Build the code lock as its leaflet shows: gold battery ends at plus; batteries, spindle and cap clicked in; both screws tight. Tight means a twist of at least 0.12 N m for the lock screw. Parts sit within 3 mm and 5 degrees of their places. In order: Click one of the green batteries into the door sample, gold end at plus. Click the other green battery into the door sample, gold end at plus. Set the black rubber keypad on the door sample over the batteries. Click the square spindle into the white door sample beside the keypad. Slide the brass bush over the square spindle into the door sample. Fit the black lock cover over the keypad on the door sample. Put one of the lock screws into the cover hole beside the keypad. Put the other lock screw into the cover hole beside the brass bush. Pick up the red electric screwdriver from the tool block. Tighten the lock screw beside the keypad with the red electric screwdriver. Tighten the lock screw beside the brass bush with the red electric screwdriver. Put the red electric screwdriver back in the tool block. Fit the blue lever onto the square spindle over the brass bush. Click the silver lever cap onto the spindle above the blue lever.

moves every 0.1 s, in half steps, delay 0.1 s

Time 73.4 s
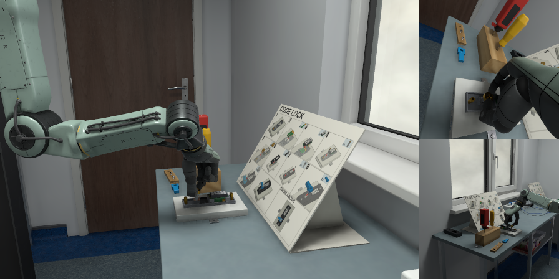C514 R494583450501600502533498594007t522537628i524572630m508554576r487551567e402534425

R500510500
R500510500
R500512500
R500512500
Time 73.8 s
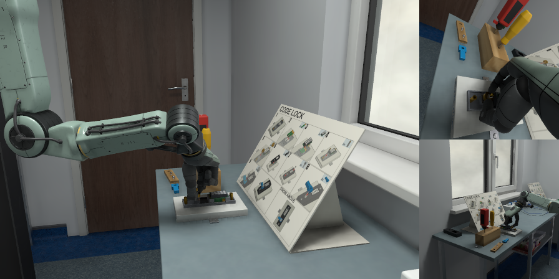C514 R494586450501600502533498594007t522537628i524572630m508554576r487551567e402534425

R500510500
R500506500
hold
hold
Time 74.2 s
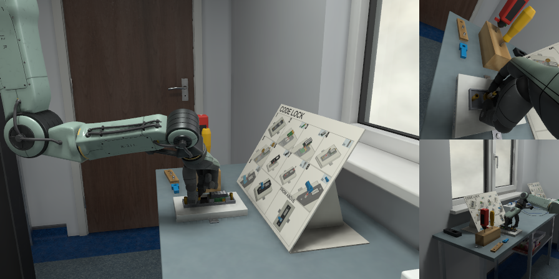C514 R494588450501600502533498594007t522537628i524572630m508554576r487551567e402534425

Rt500504499i501496499
Rt500501500i500499500
Rt500499500i500501500
hold
Rt500499500
Rt500498500i500501500
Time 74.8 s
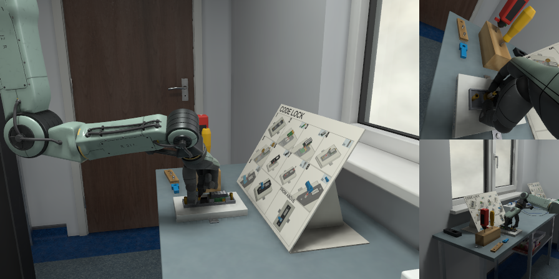C514 R494588450501600502533498594008t522536628i524573630m508554576r487551567e402534425

Rt500495501i499504500
Rt500493500i499509500m500499505r500498505
Rt500496500i499507500m500498509r500498506
Rt500500499m500498509r500500508
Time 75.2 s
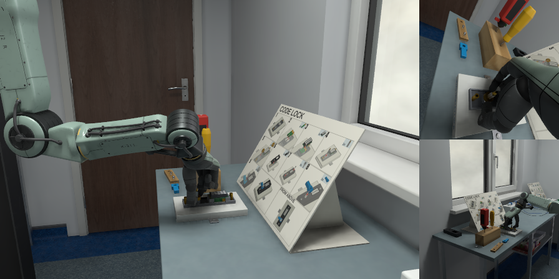C514 R494588450501600502533498594017t522530629i523579630m508553579r487550570e402534425

Rt500502500m500500507r500499507
Rm500500505r500499506
hold
Rr500500502
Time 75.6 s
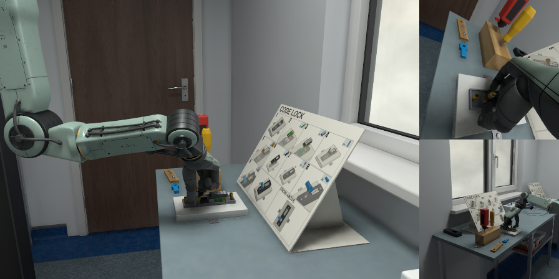C514 R494588450501600502533498594016t522531628i523582630m508552588r487548578e402534425

hold
R500496500t500497500i500503500m500500501
R500486500t500493501i499506500
R500474500t499490503i498509503
R500462500t497489508i498510507
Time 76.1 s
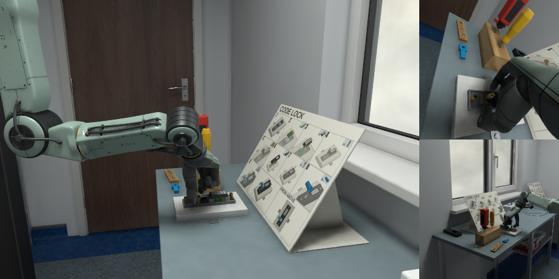C514 R494586450502600502533498594023t522527629i522586630m508552590r487549579e402534425

R502454498500504498500t497492508i498506508
R510454495501514494500i499505506
R515458491503526492500t498498503i499502503
R523458488503540488500
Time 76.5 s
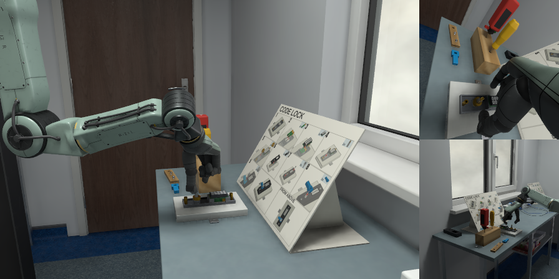C514 R495576449505600502540496591037t519517638i520595639m508552590r487549579e401534425

R527454485505548485500
R529450483505552485500t501500500
R530450481507554487500
R530450481507556489500
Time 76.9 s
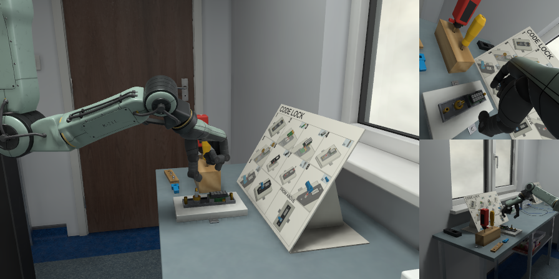C514 R502566445515599502570488571038t519517639i520596640m508552590r487549579e393534426

R530448481507556491500
R528448481510556495500
R528450481510556497500
R526452479508556499500
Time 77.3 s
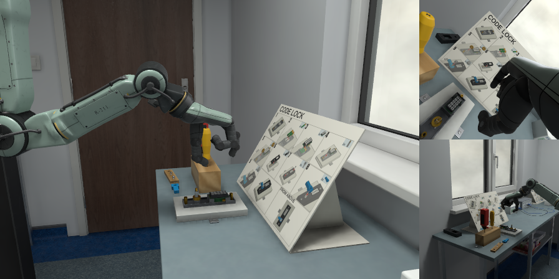C514 R508554441520598501592481534038t519517639i520596640m508552590r487549579e390534426

R522454482508556501500
R521458484507556505500
R519464486505554510500
R515472491503550510500
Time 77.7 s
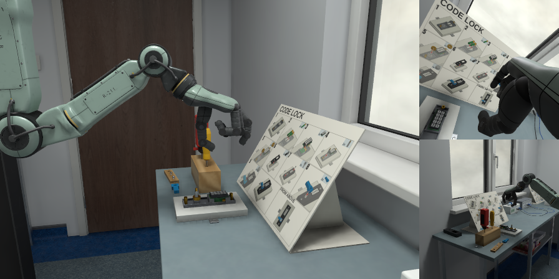C514 R513545437518598499598482492038t519517639i520596640m508552590r487549579e396534426

R510480495501544510500
R506488497499536510500
R504492500499526510500
R502496500499516508500
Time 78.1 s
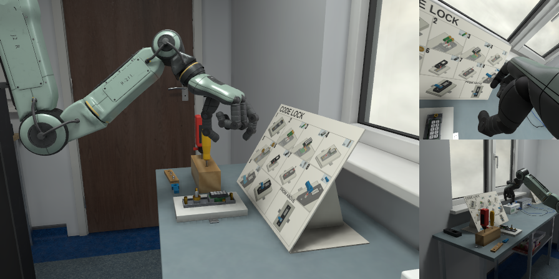C514 R515541435510599496592489462038t519517639i520596640m508552590r487549579e408534428

R502498500498508504500
hold
hold
R500500500500500500500
B502500503
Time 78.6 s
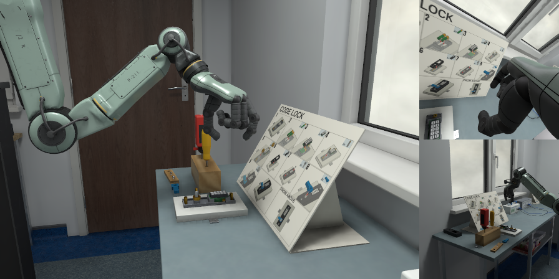C514 R515540435507600495590491456038t519517639i520596640m508552590r487549579e412533430

B506500511
B511500521
R502502502 B515500530
B520501537
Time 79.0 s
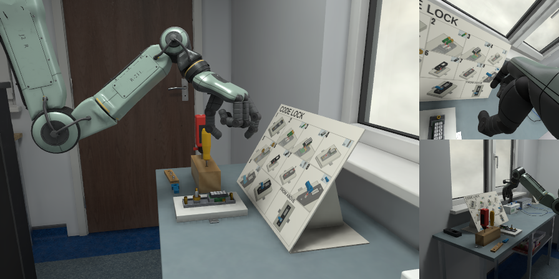C514 R517540439508600495591491459038t519517639i520596640m508552590r487549579e414533430

B524501545
B527501550
B529501555
R500500502 B532502561
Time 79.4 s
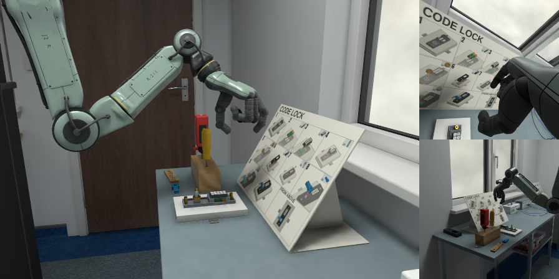C514 R524540456508600496595491471038t519517639i520596640m508552590r487549579e424533434

B534502564
B535502564
B535502564
B534502564
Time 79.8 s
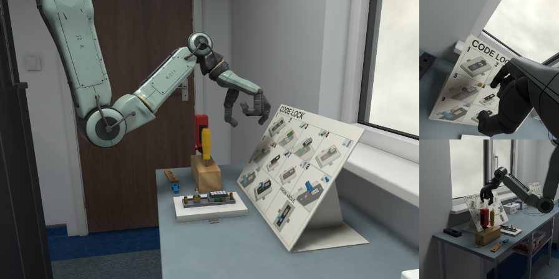C514 R531540483509600498599491490038t519517639i520596640m508552590r487549579e437533441

B533502561
B531502557
B528502552
B525501546
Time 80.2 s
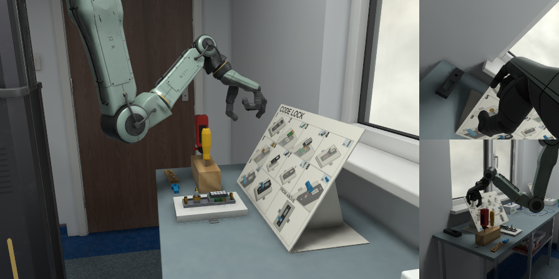C514 R533540509509600499599491509038t519517639i520596640m508552590r487549579e448533451

B522501539
B518501533
B513501525
R499500497 B508501515
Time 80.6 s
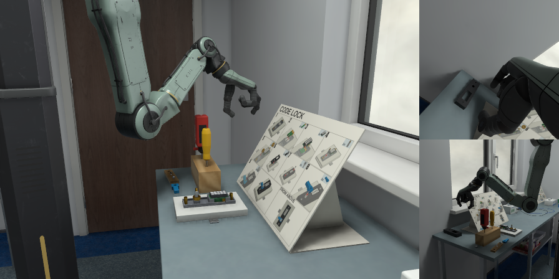C514 R531540527509600500597491522038t519517639i520596640m508552590r487549579e455533458

R501498496 B503501506
hold
hold
hold
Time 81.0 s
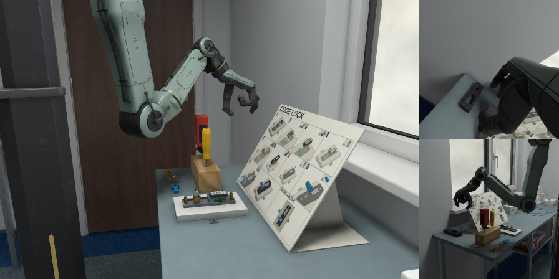C514 R531540531509600501597491524038t519517639i520596640m508552590r487549579e456533460

hold
B500500500
E503504
E507508
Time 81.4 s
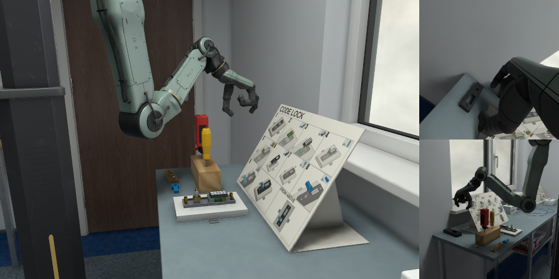C514 R531540531509600501597491524038t519517639i520596640m508552590r487549579e456533460

E508509
hold
hold
hold
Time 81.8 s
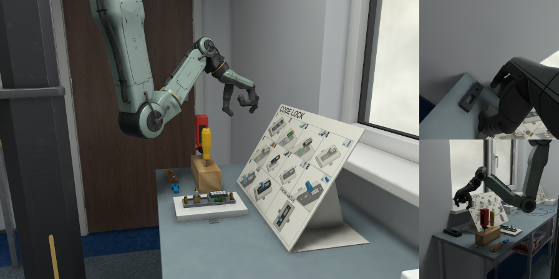C514 R531540531509600501597491524038t519517639i520596640m508552590r487549579e456533460

hold
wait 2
R503502502501504498500
R505504506505510496500
R510508513509518494500
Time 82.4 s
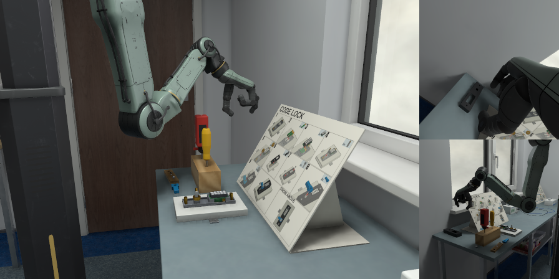C514 R531540531509600501597491523038t519517639i520596640m508552590r487549579e456533460

R516512519512526491500
R520518527514536491500
R525524531519544491500
R527528535516550495500
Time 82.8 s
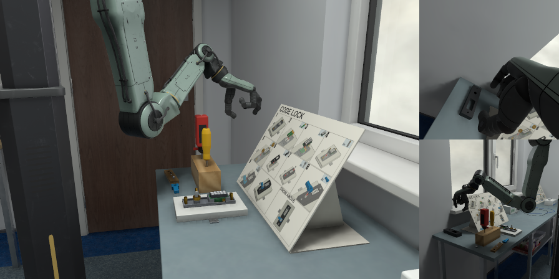C514 R535543535516599507599484502038t519517639i520596640m508552590r487549579e456533462

R527530535514552498500
R528532533511554498500
R526534532510554500500
R525536531508554503500
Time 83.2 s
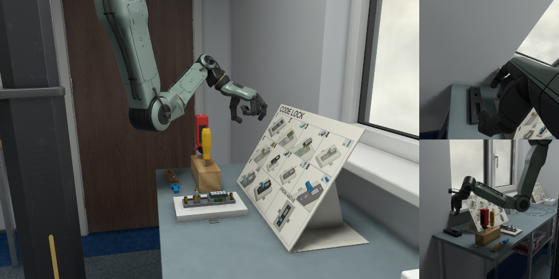C514 R541550542522597510591483462038t519517639i520596640m508552590r487549579e461530473

R525538526505554504500
R526540519504552505500
R526540512504550505500
R526544499502550504500
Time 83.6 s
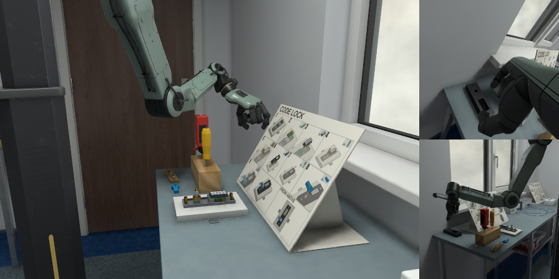C514 R547558548523597505569487428038t519517639i520596640m508552590r487549579e469523489

R527552487502548507500
R526556472505548506500
R522558457506544505500
R515554449506538505500
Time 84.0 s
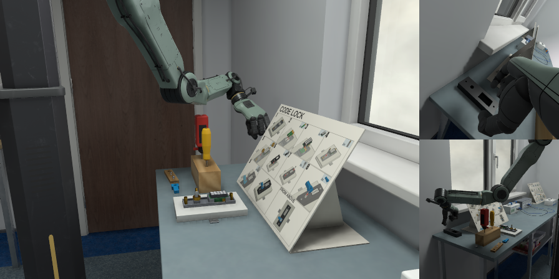C514 R553570545521598499537491408038t519517639i520596640m508552590r487549579e480514499

R510542450505530504500
R504528461503520502500
R500518473503512502500
R501510486502506501500
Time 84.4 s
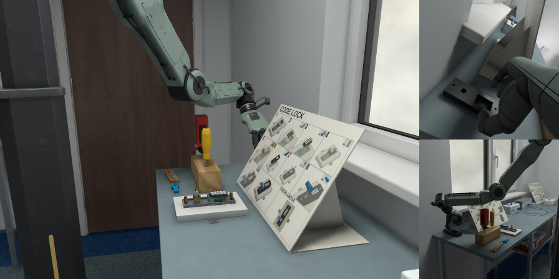C514 R555579535518598498515496401038t519517639i520596640m508552590r487549579e484513497

hold
hold
hold
hold
R504504501
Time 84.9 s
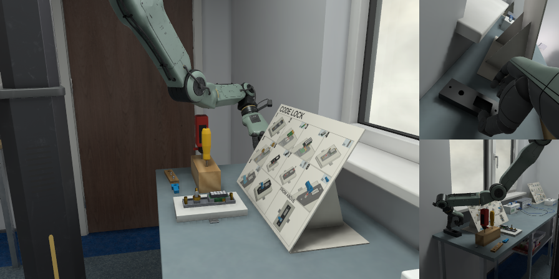C514 R555581533517598499512496401038t519517639i520596640m508552590r487549579e485513496

R512510501
R523518502503500500500
R529526504
R526532505
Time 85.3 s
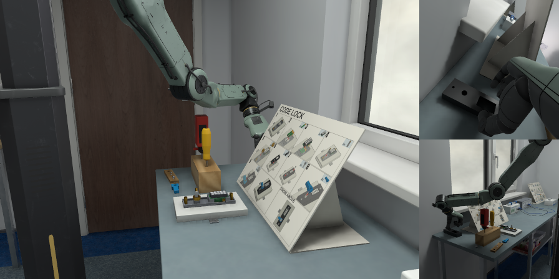C514 R557583533518598499512497401038t519517639i520596640m508552590r487549579e487512498

R516534502
R507532500
R503526502
R500520500
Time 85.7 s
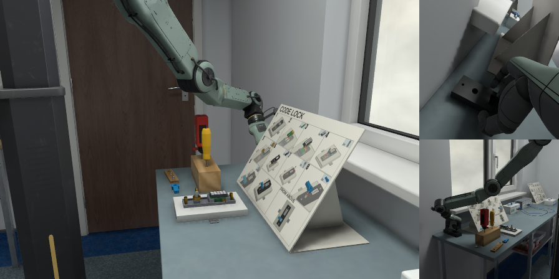C514 R562590534518598500512497401038t519517639i520596640m508552590r487549579e492506502

R500512500
hold
Rt501499500
hold
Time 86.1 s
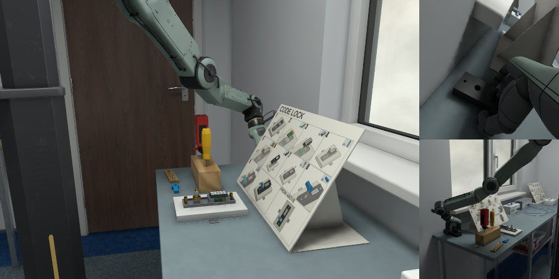C514 R562593534518598500512498401037t519517638i520596640m508552590r487549579e493504503

Rt501499501
R500502500t501501497i500498497
Rt502505492i502495492
Rt502505492i502495492
Rt501505494i501496494
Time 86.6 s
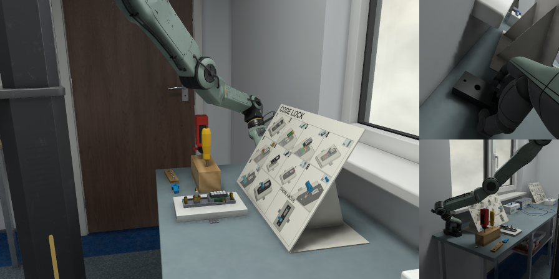C514 R562594534518598500512498401032t521520633i521592634m508552590r487549579e493504503

Rt501504497i501496497
Ri501496499
Rt500501502i500498500m500500499
Rt500506501i501493498m500500497r500500497
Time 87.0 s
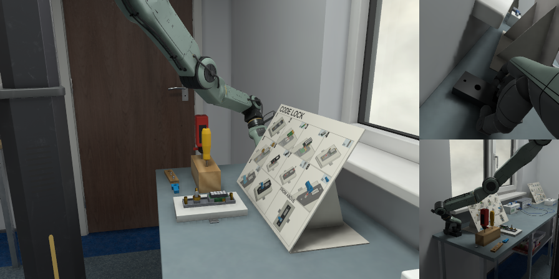C514 R562593534518598500512498401028t522524629i522589631m508552590r487549579e493504504

Rt500513499i502487496m500499496
Rt501514498i502487496m500500496r500500496
Rt501515494i502486495m500500496r500500497
Rt502515493m500500496r500500497
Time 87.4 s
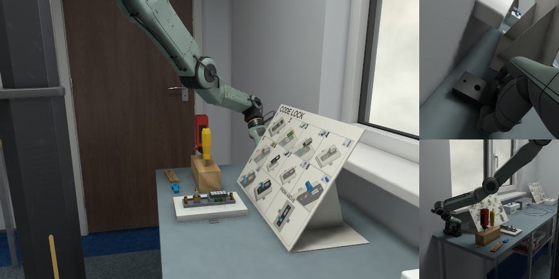C514 R562593534518598500512498401026t521525631i522587630m508552585r487549576e493504504

Rm500500496r500500497
Rm500500496r500500497
Rt501514495m500500496r500501497
R500498500
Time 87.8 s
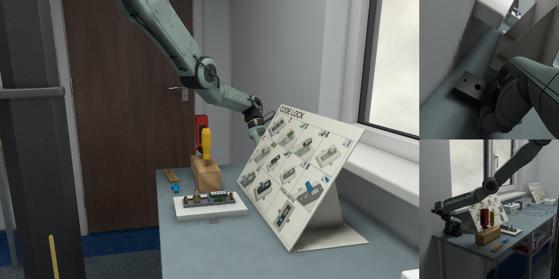C514 R562593534518598500512498401026t522525629i522587630m508552580r487549572e493504504

R500490500m500501497r500501497
R500478500500498500500
R502460501499492502500
R505440504496486505500m500501499r500501498
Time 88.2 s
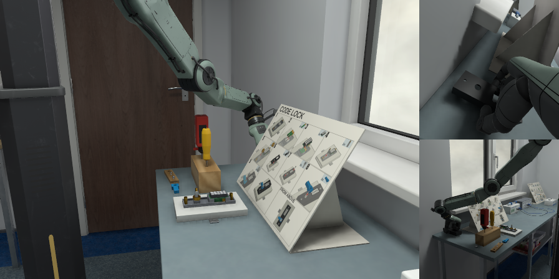C514 R562590534517598500514498401026t522525629i522587630m508553577r487550569e492506502

R505430504497478508500
R506424505497470508500
R506422505497466508500
R504422501498464506500
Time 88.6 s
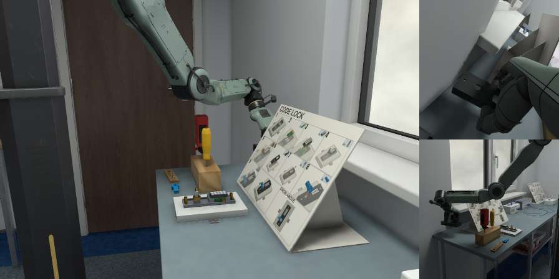C514 R563574535512599501532497405027t522525629i522587630m508554576r487551567e488512497

R501422496498462503500
R498422493499462502500
R494420491500458500500
R492418487498456499500
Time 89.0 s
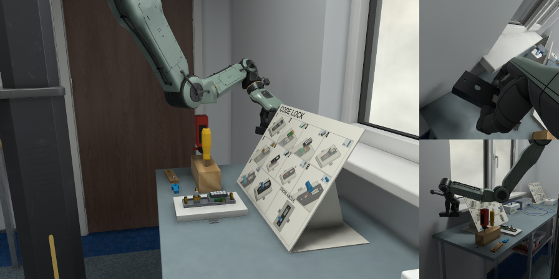C514 R563557535509600503558498419027t522525629i522587630m508554576r487551567e483517491

R490416483497454498500
R487414478495450496500
R486416472495446496500
R489420467494446498500
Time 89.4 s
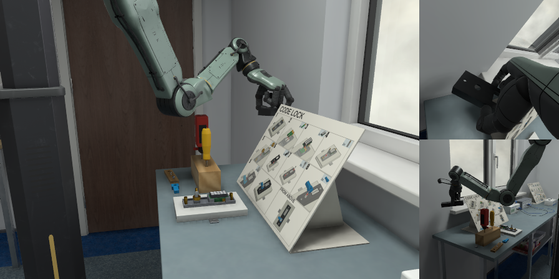C514 R560538530509599504583495445027t522525629i522587630m508554576r487551567e478522484

R495426459491446498500
R503434455492446501500
R512450454492450504500
R519464454491454506500
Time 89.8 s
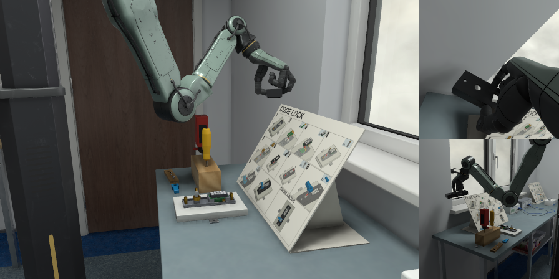C514 R559523521508600503598493484027t522525629i522587630m508554576r487551567e477525477

R521476458492462507500
R519486464495470506500
R515492473498478506500
R510496483499488504500
